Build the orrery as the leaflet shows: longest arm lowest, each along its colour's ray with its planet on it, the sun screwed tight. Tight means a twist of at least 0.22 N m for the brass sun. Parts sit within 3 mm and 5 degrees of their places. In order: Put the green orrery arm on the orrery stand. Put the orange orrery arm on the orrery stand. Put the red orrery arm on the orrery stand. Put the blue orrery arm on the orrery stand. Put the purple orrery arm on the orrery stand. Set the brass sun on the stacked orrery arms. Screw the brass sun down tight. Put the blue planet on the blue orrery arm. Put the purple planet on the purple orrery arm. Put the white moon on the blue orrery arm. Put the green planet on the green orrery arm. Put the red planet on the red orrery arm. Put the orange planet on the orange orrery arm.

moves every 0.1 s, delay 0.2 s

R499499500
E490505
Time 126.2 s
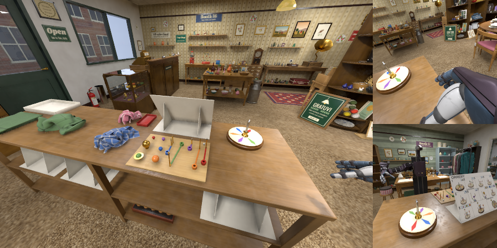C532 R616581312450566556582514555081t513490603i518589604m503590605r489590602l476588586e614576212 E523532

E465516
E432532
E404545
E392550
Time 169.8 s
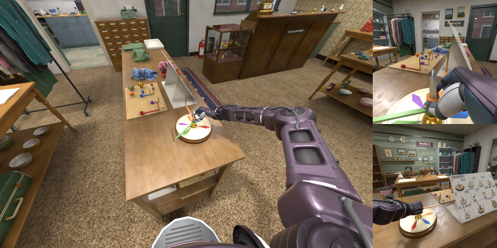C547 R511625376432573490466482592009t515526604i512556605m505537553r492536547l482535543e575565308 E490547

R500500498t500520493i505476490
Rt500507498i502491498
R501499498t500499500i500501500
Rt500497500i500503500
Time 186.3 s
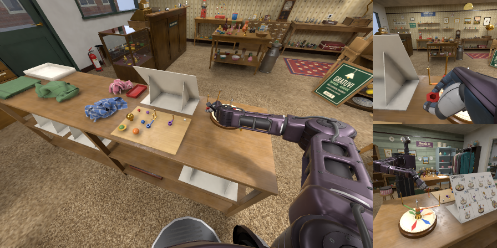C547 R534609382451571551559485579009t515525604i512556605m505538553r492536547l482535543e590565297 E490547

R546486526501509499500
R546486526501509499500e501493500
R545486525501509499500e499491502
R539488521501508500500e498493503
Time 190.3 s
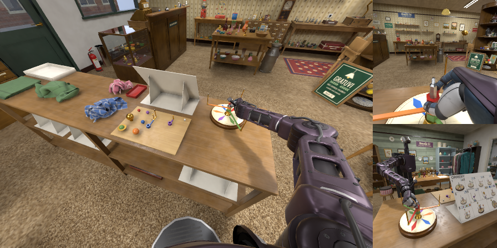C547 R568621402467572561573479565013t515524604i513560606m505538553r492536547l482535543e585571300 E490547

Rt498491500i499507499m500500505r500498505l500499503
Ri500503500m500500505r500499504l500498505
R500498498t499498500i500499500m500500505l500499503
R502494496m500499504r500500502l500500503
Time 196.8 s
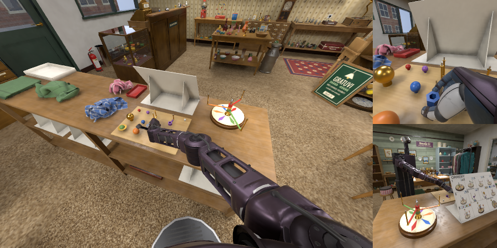C547 R441642378438571533533486593017t514518605i512560606m505537562r492534556l482533551e510589304 E490547

Rt498505500i500499500
Rt498506498i501492498l501500499
Rt500517494i503481493m500500498r500500498l501500498
Rt501527489i505471487m500500497
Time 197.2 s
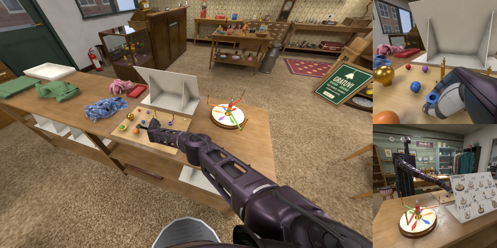C547 R441643378438571533533486593011t514523605i512556606m505537563r492534556l482533550e510589303 E490547

Rt500519494i503480493r500500497l501500498
Rt500514496i503485495m500500497l501500498
R499499499t500515495i503483494r500500498
Rt500514496i503485495m500500497r500500498l500500498
Ri502485495r500500498l500500498
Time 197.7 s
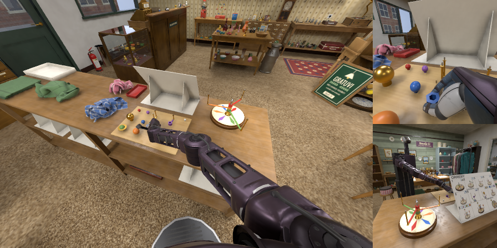C547 R441643378438571533533486593010t514523605i513555606m505537558r492534552l483533547e510589303 E490547

Rm500500497r500500498l500500498
hold
Rm500500498r500500498l500500498e502507497
Re502512494
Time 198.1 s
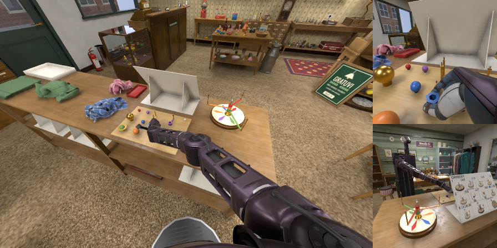C547 R441643378438571533533486593010t514523604i513555606m505537555r492534550l483533545e510589303 E490547

Rt500516495i502484494m500501498r500501498l500501499e502512493
R500499499t500514496i502485495e500510493
Re499510492
Rr499501499l500501499e498510491
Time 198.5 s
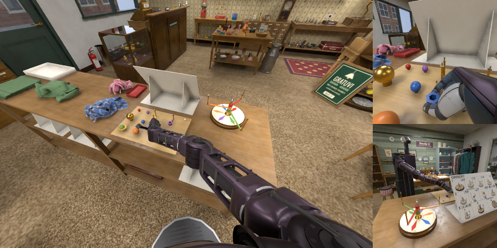C547 R441642378438572532533486593011t514523604i513554605m506538553r492534548l482534544e510594301 E490547

R500499499e497510491
Re497508492
hold
R500499499
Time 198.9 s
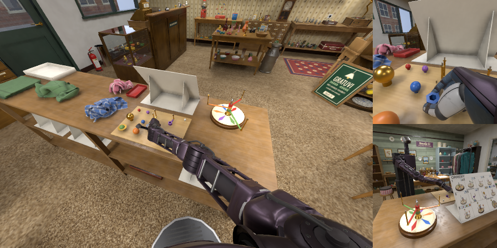C547 R441642378438572532533486593011t514523604i513554605m506538553r491535547l482535543e509597297 E490547

hold
hold
R500493499
R500487499
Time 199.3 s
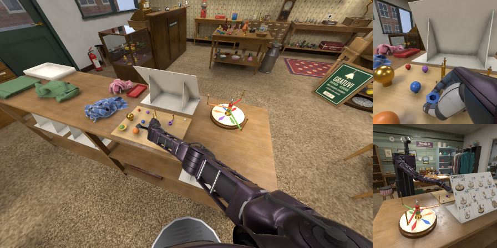C547 R441642378438571533533486593011t514523604i513554605m506538553r491535547l482535543e509598297 E490547

R503482499t501516495i503484495r500501499e515498508
R507478499t501519494i503481493e522495513
R518473499501499500500t501522492i504478491e536497516
R528471498t502525491i505475490e545499514
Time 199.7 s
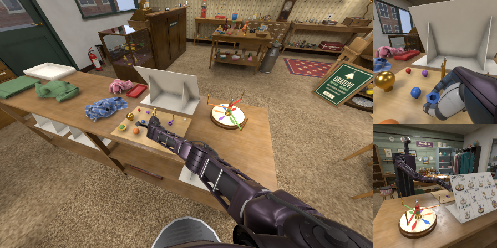C547 R443636378438571533533486593011t515523604i512554605m506538553r491536547l482535543e515597300 E490547

R537466498t502527489i505473488
R541463498500498500500t502530487i506470486
R542462499
R542462499
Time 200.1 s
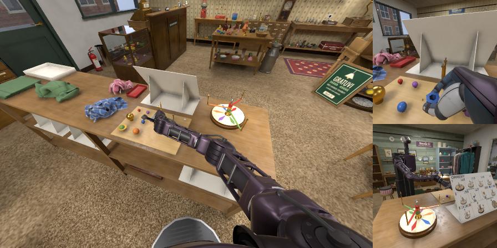C547 R456623377438571532532486594010t515524604i513554605m506538553r491536547l482535543e534597305 E490547

R543462499500499500500i506470485
R544464499500498500500
R546467499501498500500
R549471499
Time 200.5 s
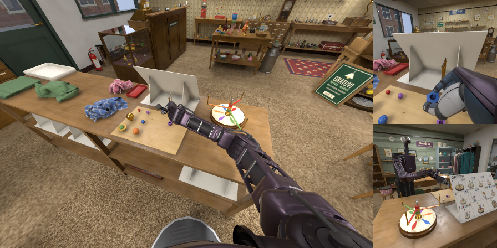C547 R474608377437571531530486594010t515524604i513554605m506538553r491536547l482535543e552592307 E490547

R550476499500498500500e546483492
R552479499500498500500e547481489
R549485499e542483486
R545489499501499500500
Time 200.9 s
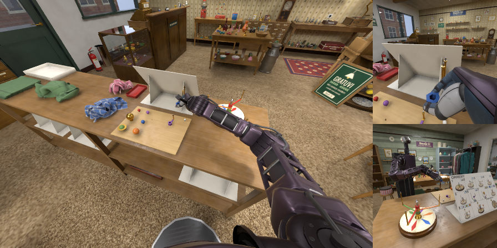C547 R495598377436571530528485595010t515524604i513554605m506538553r491536547l482535543e571585304 E490547

R536494499
R531497499500499499500
R532498499500499499500
R539499498501499500500
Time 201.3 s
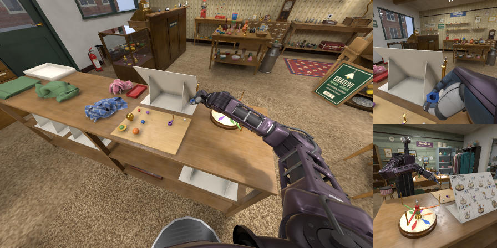C547 R511596377436571529527485595010t515524604i513554605m506538553r491536547l482535543e583581298 E490547

R547499498501498500500
R552499498
R555499498500499500500
R555499498500498500500
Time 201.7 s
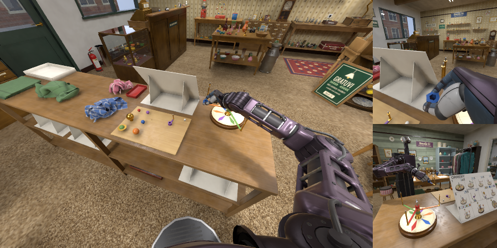C547 R533596376436571528525484596010t515524604i513554605m506538553r491536547l482535543e594576289 E490547

R555499499
R556499499
R556499498501499499500
R555499498501498499500
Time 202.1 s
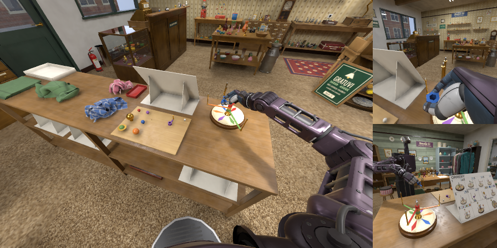C547 R553596376435571527523484596010t515524604i513554605m506538553r491536547l482535543e603569280 E490547

R554499499
R551500499500498500500
R543501499
R535503499
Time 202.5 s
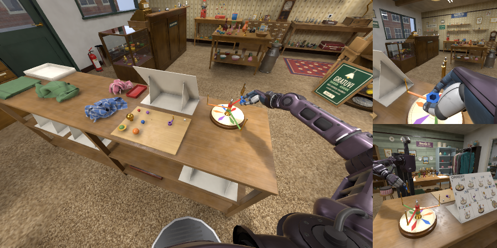C547 R576596376435571526521484596010t515524604i513554605m506538553r491536547l482535543e606567275 E490547

R528508498501499499500e499502503
R524512498e498504504
R518511499
R511509499500500500500
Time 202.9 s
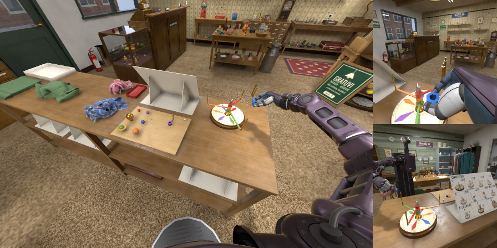C547 R591599376434571526519483597010t515524604i513554605m506538553r491536547l482535543e606568276 E490547

R505505499
hold
hold
hold
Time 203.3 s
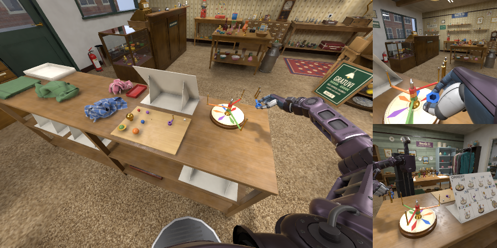C547 R593601376434571526519483597010t515524604i513554605m506538553r491536547l482535543e605569277 E490547

hold
hold
R498498500
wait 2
Rt501529487
hold
B500499501
B499493509
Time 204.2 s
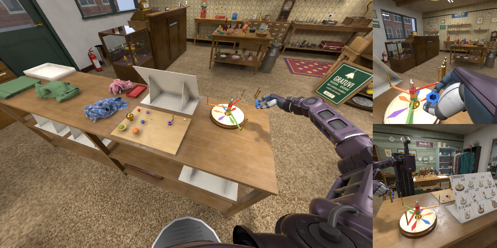C547 R593601376434571526519483597010t515524604i513554605m506538553r491536547l482535543e605569277 E490547

B496482525
B494470542
B492459556
B492452565
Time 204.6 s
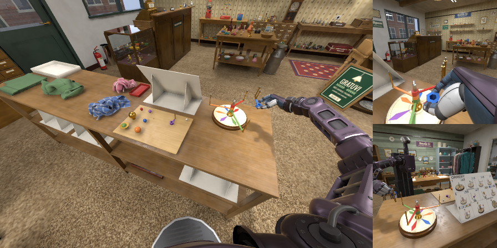C547 R593601376434571526519483597010t515524604i513554605m506538553r491536547l482535543e606570277 E490547

B491450568
B492452567
B492457560
B494466547
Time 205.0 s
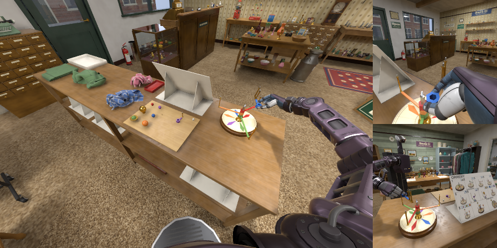C547 R592601376434571526519483597010t515524604i513554605m506538553r491536547l482535543e604569277 E490547

B496478530
hold
hold
hold
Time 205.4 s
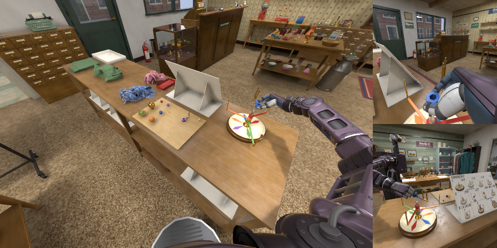C547 R592601376434571525519483597010t515524604i513554605m506538553r491536547l482535543e604569277 E490547

hold
hold
hold
hold
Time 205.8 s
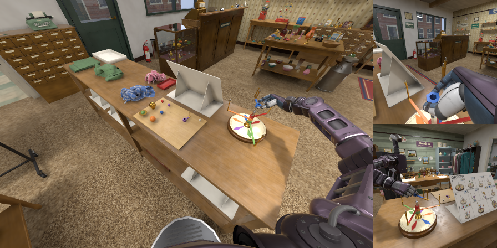C547 R593601376434571526519483597010t515524604i513554605m506538553r491536547l482535543e605569277 E490547

hold
hold
hold
R499504501499498499500
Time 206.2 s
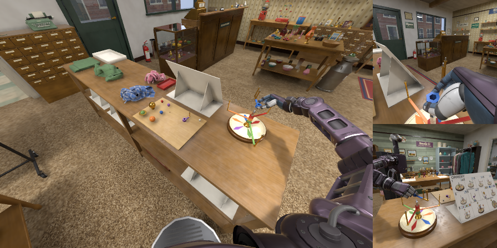C547 R593601376434571526519483597010t515524604i513554605m506538553r491536547l482535543e605569277 E490547

R497508502498496498500
R496508502498496498500
R497506501t500528488i506469485
R499507500500499499500
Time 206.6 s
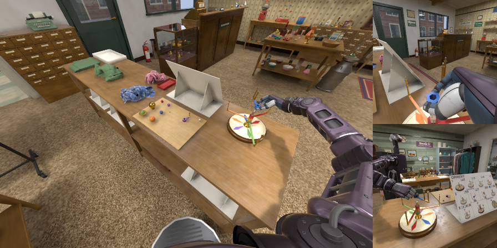C547 R592604376435573521515485598010t515524604i513554605m506538553r491536547l482535543e603571280 E490547

R499508499
R499509499
R499509499
R499510499
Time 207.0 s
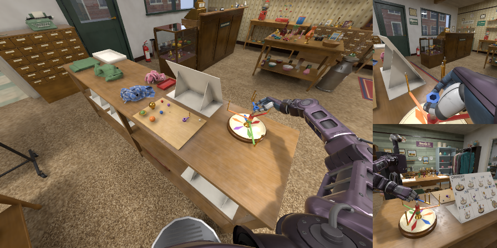C547 R592608377435573520514485598010t514524604i513554606m506538553r491536547l482535543e601573281 E490547

R499511499
R499513499
R499514499
R499512499
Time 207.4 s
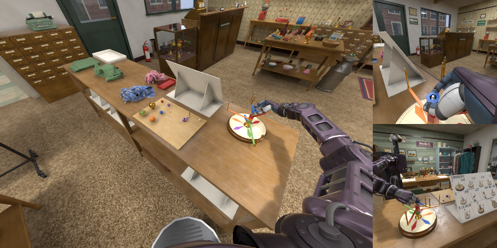C547 R592613377435573520514485598010t514524604i513554606m506538553r491536547l482535543e600575282 E490547

R499509499
R499504498
R499501498
hold
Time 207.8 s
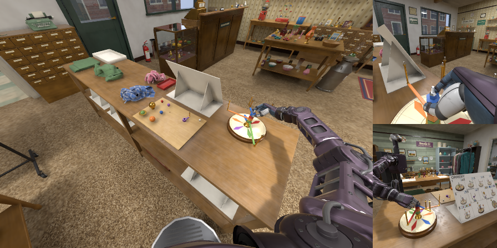C547 R592617377435573521514485598010t514524604i513554606m506538553r491536547l482535543e599578282 E490547

hold
R499499499
hold
R499499499500501500500
R499499499500502500500
R499499498500502500500
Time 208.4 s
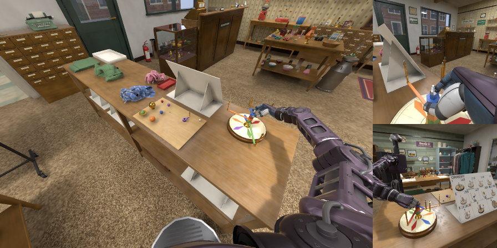C547 R592617377435573521515485598010t514524604i513554606m506538553r491536547l482535543e599578282 E490547

hold
R499499499
Rt501515495i503483494
Rt500501500i500500501
Rt500498500i500502500
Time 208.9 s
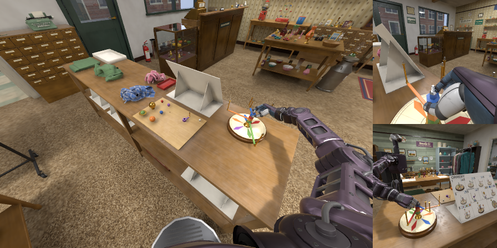C547 R592617377435573522516486598010t514524604i513555606m506538553r491536547l482535543e600577282 E490547

Rt500496500i500504500
Rt499491500i500509499m500500502r500500501l500500501
Rt499491500i500509499m500499505r500498505l500499504
Rt499494500i500505499m500498506r500499504
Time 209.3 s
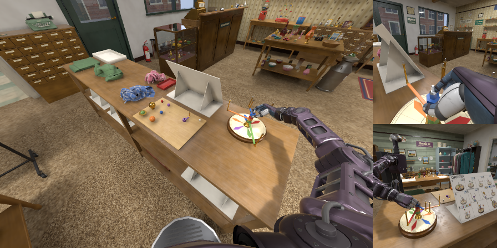C547 R592617377435573522516485598015t515521604i513559606m506538553r491536547l482535543e599578282 E490547

Rt499498500i500501500m500499506r500498504
R501497499t499500500i500499500m500500504r500499504l501498503
R504492498t499501500i500499500m500501503r500499504l501499503
R510488497r500501503
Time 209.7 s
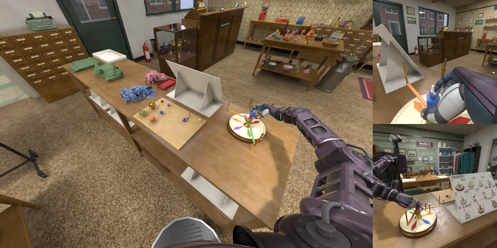C547 R592617377435573522516485598024t513514604i513565605m506536560r492534552l482533547e599577282 E490547

R516488496r500500501
R518490496r500500501l500500501
R514492496
R508495497
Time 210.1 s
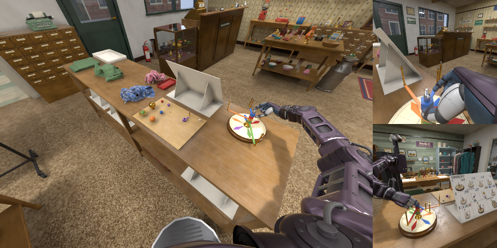C547 R598613376435573522516485598024t513515604i513564605m505537562r492534555l482532549e600575282 E490547

hold
hold
hold
hold
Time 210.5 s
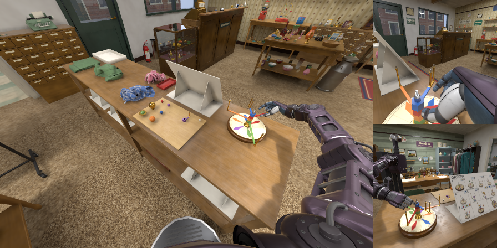C547 R601612375435573522516485598024t513515604i513564605m505537562r492534556l482532550e600575283 E490547

R495489500500501499500t500501500
R488479501500503499500t500505500i500495500r500500499l500501499
R472475502500505499500t500501500i500500501r500501500l500501500
R456480503499507498500t500505500i500495500r500500499
R448488504499508498500t500498500i500501500r500500501l500500501
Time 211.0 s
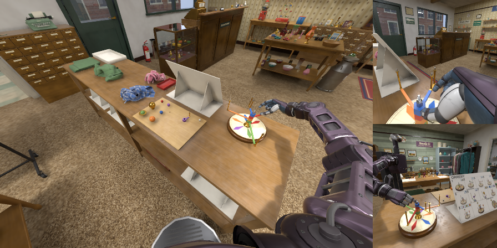C547 R595606376437574524520486597020t513517604i513562605m506537562r492534555l482533549e603571278 E490547

R446495505500509498500e503486500
R446499505500509499500
R446499504500508499500
R445499504499508499500
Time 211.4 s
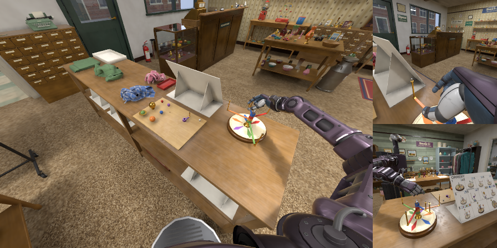C547 R577603378442576530529486594021t513516604i513563605m506537562r492534556l482533550e605566278 E490547

R445499505499509498500
R444499506499510498500
R452499506500509498500
R461499505500507499500
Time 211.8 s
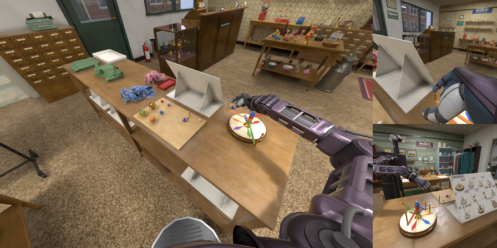C547 R555603380448578535540486591022t513515604i513563605m506537562r492534556l482533550e599571286 E490547

R464501504500507499500
R459504503499507499500e473512523
R453511504499508498500e466514525
R450520505499508498500
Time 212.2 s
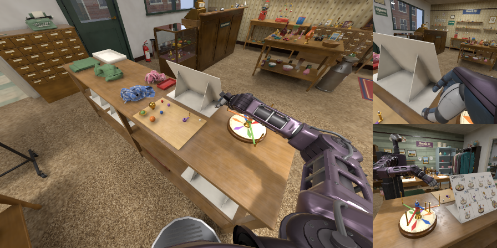C547 R538603383453579540550486586022t513515604i513563605m506537562r492534556l482533550e589577295 E490547

R452529505499508498500
R458535504499507498500
R464539502499506499500
R468541502500505499500e464520506
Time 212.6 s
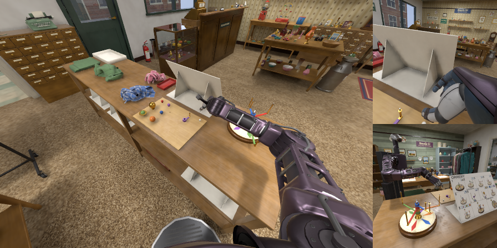C547 R519613385460581543559486580022t513515604i513563605m506537562r492534556l482533550e572586303 E490547

R471540502500505499500
R473537502500504499500
R479528501499503499500
R486519500
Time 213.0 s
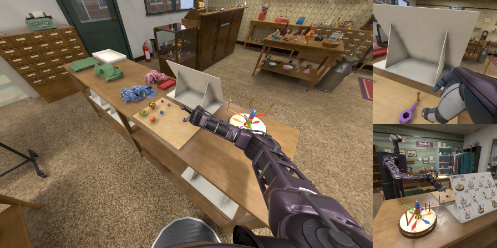C547 R506629387464582545564486575022t513515604i513563605m506537562r492534556l482533550e556594305 E490547

R493509499500501500500
hold
hold
R499499499
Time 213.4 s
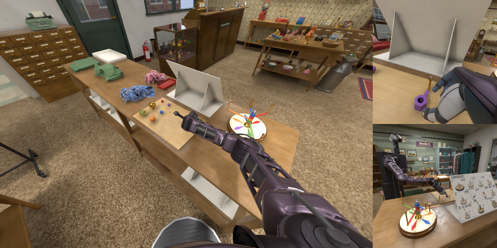C547 R502637387466582546566486574022t513515604i513563605m506537562r492534556l482533550e551596304 E490547

hold
R495502503
R490505507
R488507508
R490507506
